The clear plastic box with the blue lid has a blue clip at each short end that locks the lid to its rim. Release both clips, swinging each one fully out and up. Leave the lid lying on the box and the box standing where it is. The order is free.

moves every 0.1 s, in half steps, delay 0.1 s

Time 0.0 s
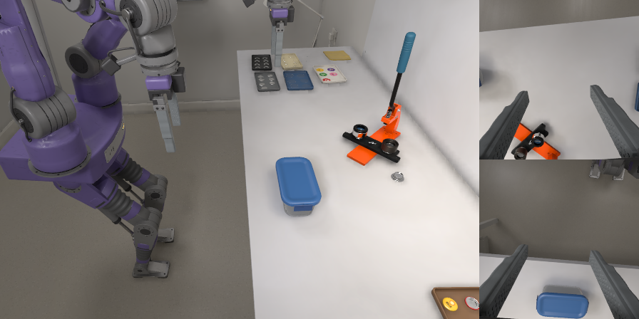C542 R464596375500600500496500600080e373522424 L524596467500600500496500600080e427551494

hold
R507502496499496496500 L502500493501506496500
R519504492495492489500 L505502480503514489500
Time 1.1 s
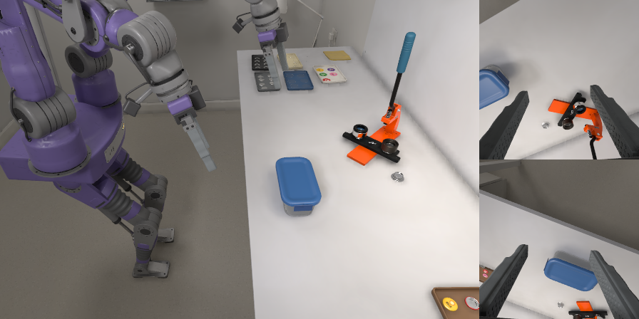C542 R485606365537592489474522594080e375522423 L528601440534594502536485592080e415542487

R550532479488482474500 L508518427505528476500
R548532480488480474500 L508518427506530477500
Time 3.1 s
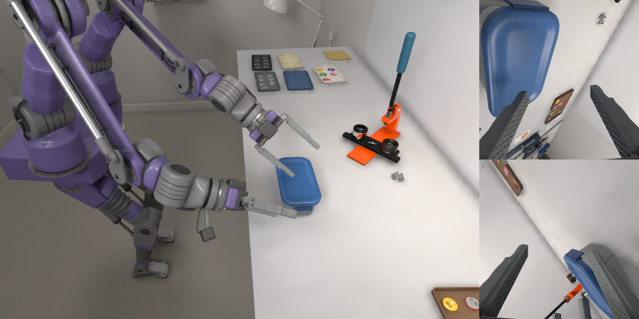C542 R522636354591542503465571561080e413540395 L538627387575557468566436539080e418553471

R542520515 L500524500500498500500
R553526518500498500500 L502530499
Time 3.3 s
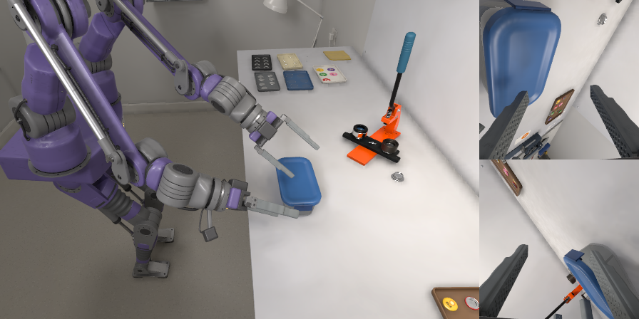C542 R526638356591542503465571561080e416542395 L537629387575557468566435539080e419554470

R546522516 L502528499
R535516513 L500524500
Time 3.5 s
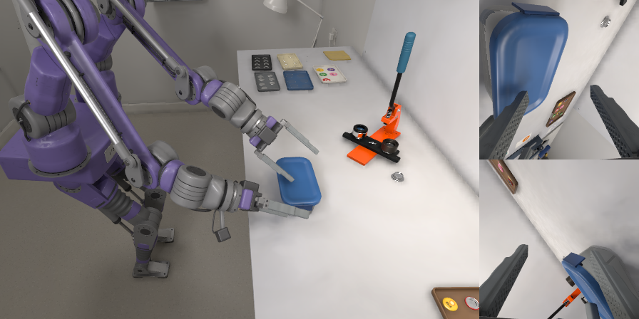C542 R531640357591542504464571560080e419545395 L538632387576557468565436539079e420556469

R526508509 L499522502
R517500501 L501522502
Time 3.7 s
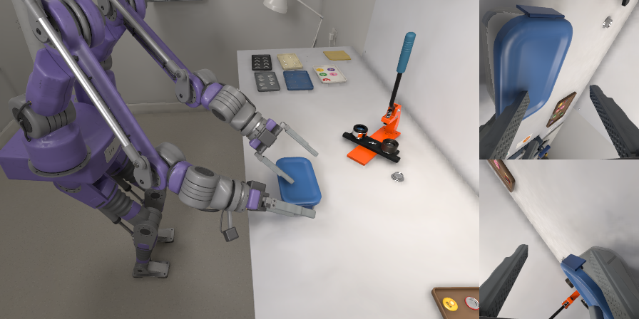C542 R534641358591542504464571560080e421546395 L538633387576556467565436540078e420556469

R507494494 L501520502
R504490486
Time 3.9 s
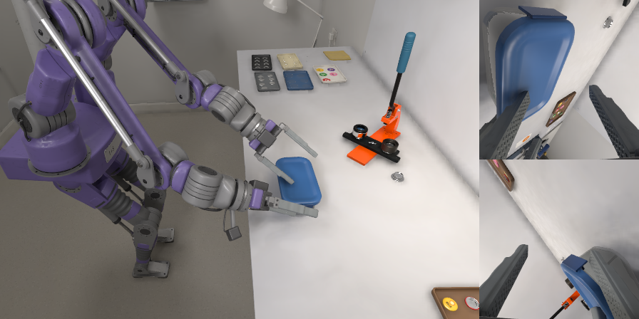C542 R535640358590543504464571560080e421546395 L538633387576556467565436541077e420556469

R501490481
R499486475
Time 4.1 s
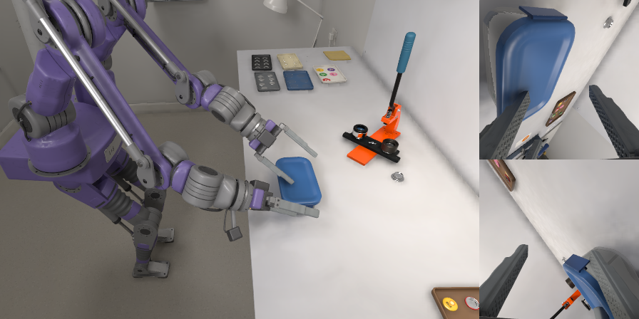C542 R535640357590543504463571560080e420546394 L538633387576556467565436541077e420556469

R497482476
R499482484
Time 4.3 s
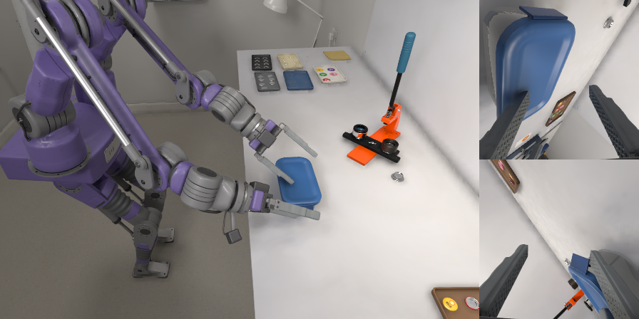C542 R534638354590542504464571560080e419545394 L537633387576556467565436541077e420556469

R501482489
R502486493
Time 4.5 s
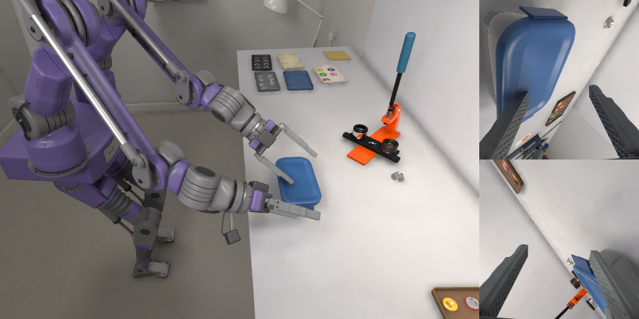C542 R534636353590542503464571560080e418544394 L537633387576556467565436541077e420556469

hold
hold
